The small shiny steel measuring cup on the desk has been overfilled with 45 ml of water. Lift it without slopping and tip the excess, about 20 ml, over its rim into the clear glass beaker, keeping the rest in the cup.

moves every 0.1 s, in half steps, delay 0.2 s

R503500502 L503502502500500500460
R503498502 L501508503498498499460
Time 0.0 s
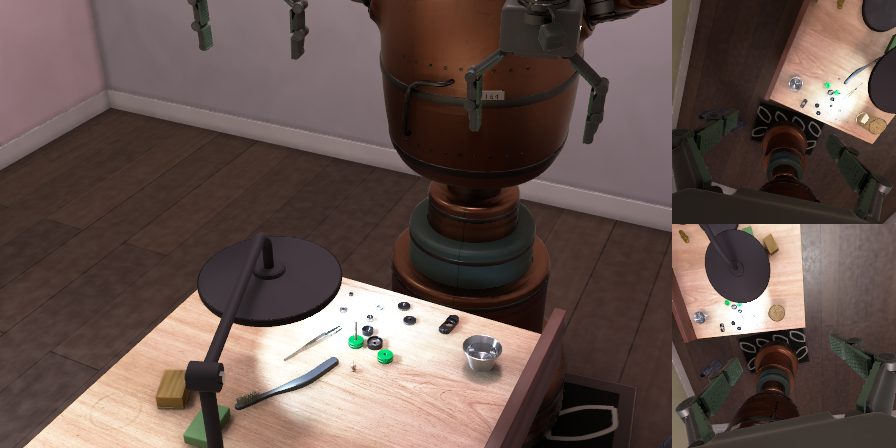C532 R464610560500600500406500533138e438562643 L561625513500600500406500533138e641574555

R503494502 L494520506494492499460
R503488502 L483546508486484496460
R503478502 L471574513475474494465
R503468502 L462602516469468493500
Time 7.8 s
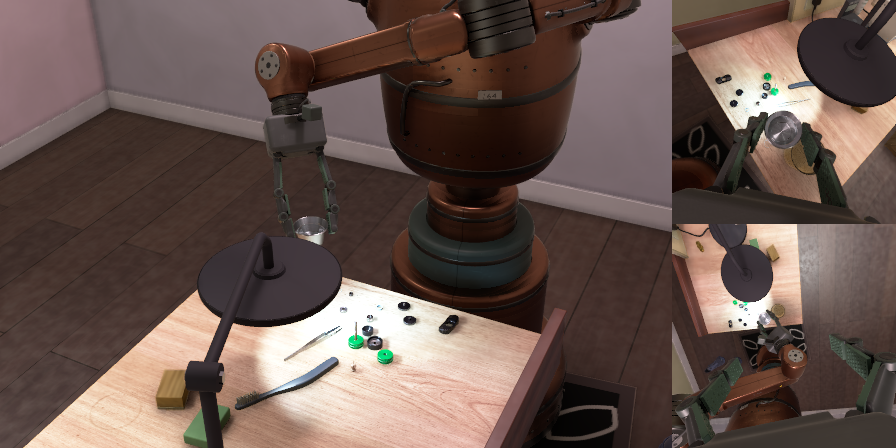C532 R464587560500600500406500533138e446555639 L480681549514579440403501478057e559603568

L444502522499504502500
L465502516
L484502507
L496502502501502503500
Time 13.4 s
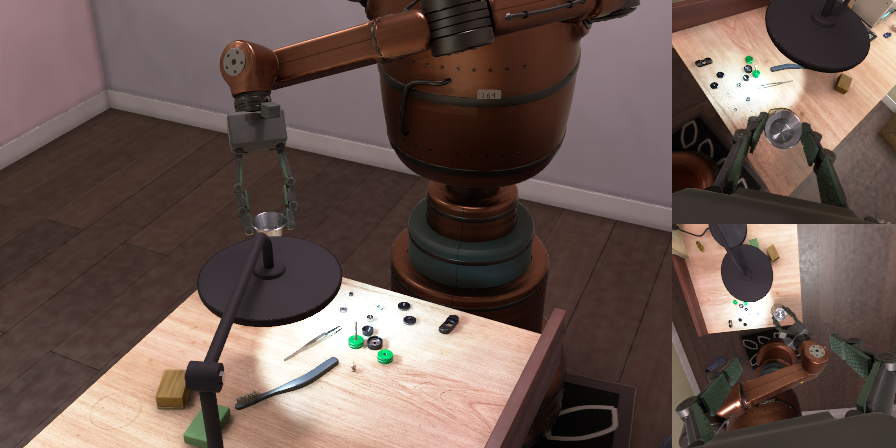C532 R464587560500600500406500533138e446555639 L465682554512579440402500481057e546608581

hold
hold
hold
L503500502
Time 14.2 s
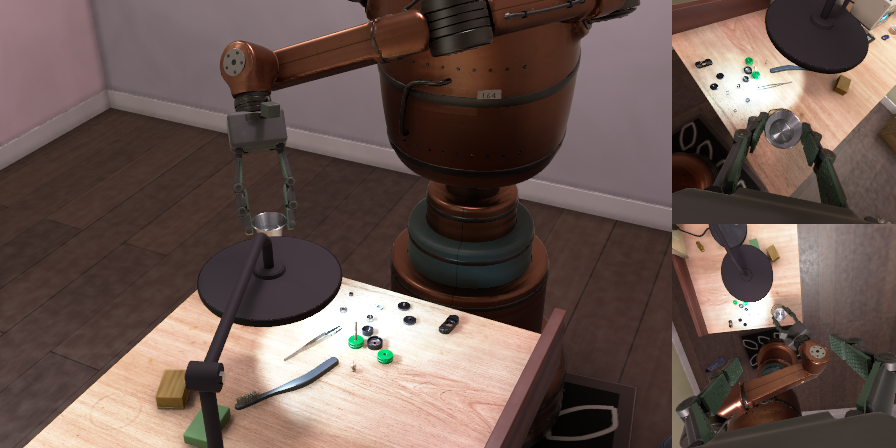C532 R464587560500600500406500533138e446555639 L465682554512579439402500481057e546608581

L552496485500498500500
L576494476500496500500e544484452
L603494467500494500500e560478436
L620494457501492498500e576474429
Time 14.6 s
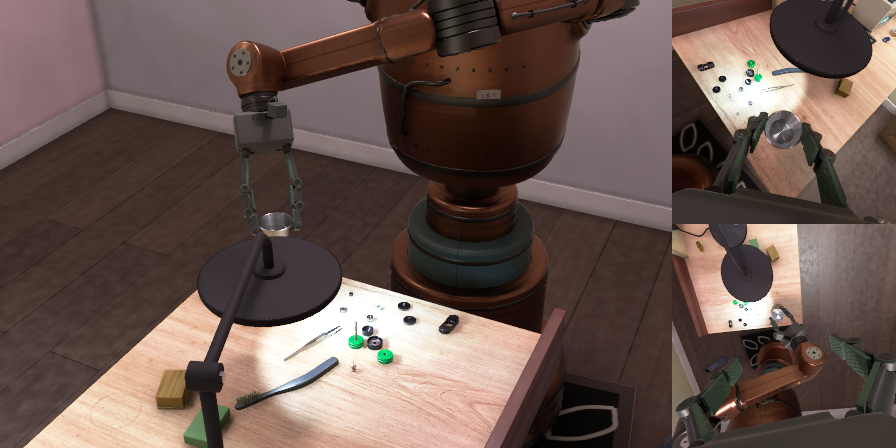C532 R464587560500600500406500533138e446555639 L469681553511579439402500481057e549607578

L631494451501492498500e587476427
L633496448501492498500e592482430
L628506440501492498500e591490436
L621516433501492498500e588496444
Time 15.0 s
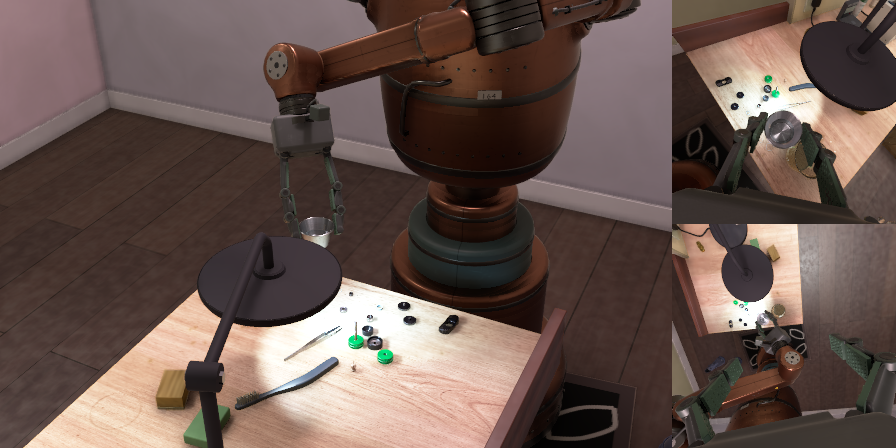C532 R464587560500600500406500533138e446555639 L488680546513579440402499478057e562601566

L614526422501492498500
L610532417501492498500
L607534413500492500500
L609536414500492500500e586514463
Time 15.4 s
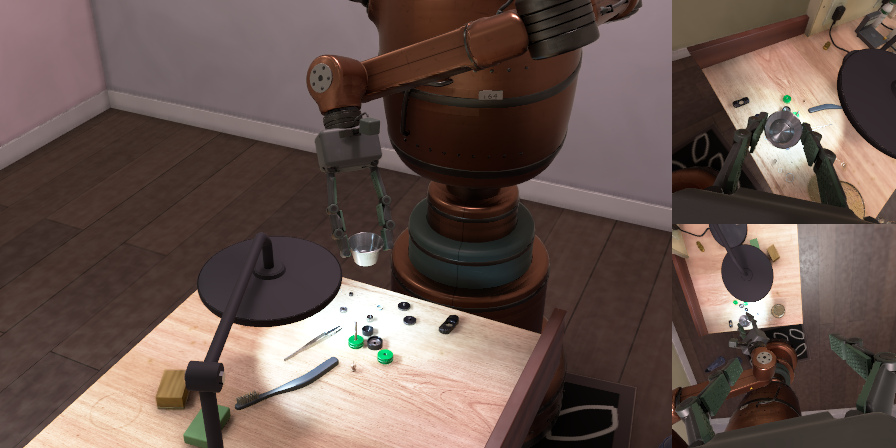C532 R464587560500600500406500533138e446555639 L507682535516579441403500474057e578599555

L609536414498492499500
L611538418
L609544421500494500500
L605550424500494500500e581524479
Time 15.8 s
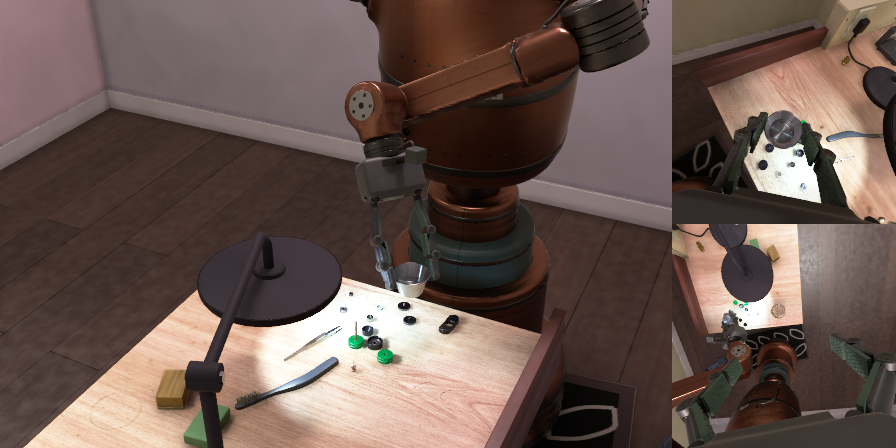C532 R464587560500600500406500533138e446555640 L524688520518579441405500470057e594601549

L595558429500494500500e566530484
L583560438498494499500e547532489
L563556454
L545550469498496499500
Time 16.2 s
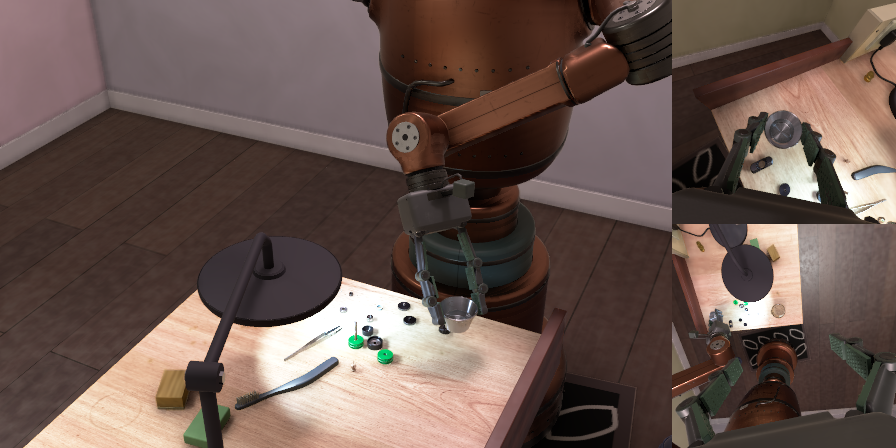C532 R464587560500600500406500533138e445555640 L541696508520579442406500467057e608604545

L527540483
L519536493500498500500
L511530497
L508524498
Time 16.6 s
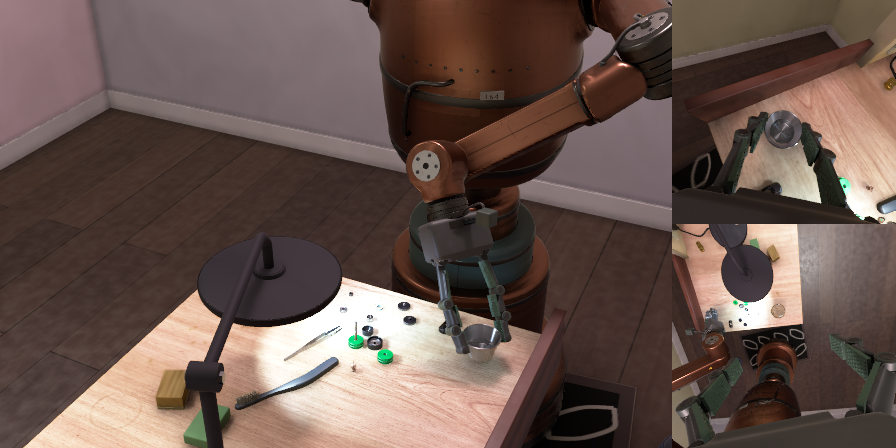C532 R464587560500600500406500533138e445555640 L548704503522579442406501465057e613609544

L504518500
L504512500
hold
hold
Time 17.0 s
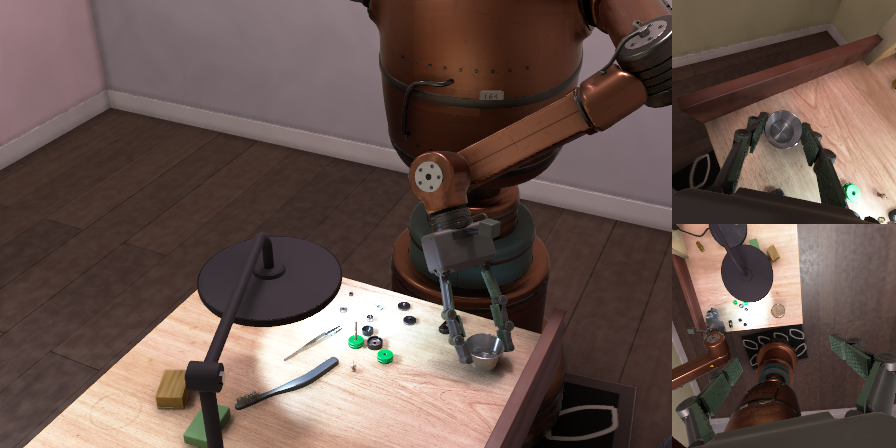C532 R464587560500600500406500533138e445555640 L549708502522579442406501465057e613612543

L501502503
hold
hold
hold
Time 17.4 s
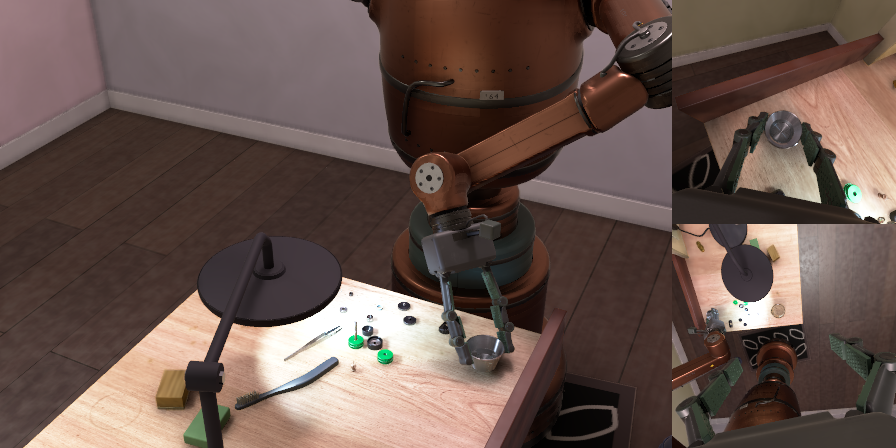C532 R464587560500600500406500533138e445555640 L549708502522578442406500465057e614612543

hold
L503502502502500501518
hold
hold
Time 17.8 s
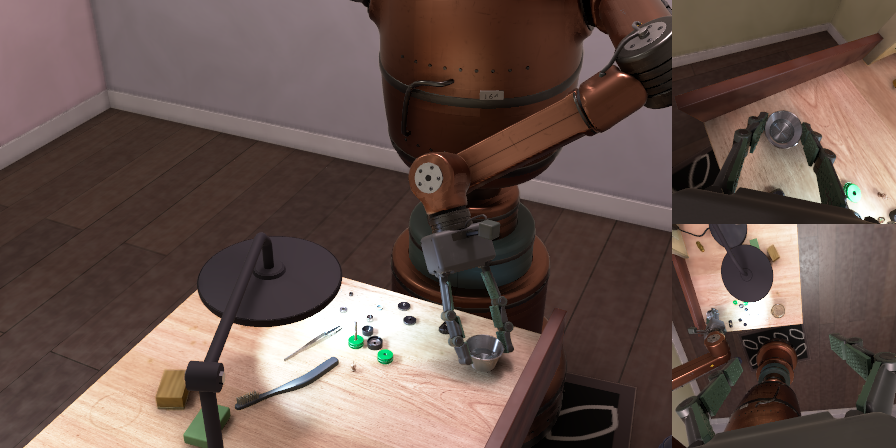C532 R464587560500600500406500533138e445555640 L549708502522579442406500465058e613612543

L502500501
hold
hold
L501498503499500502514
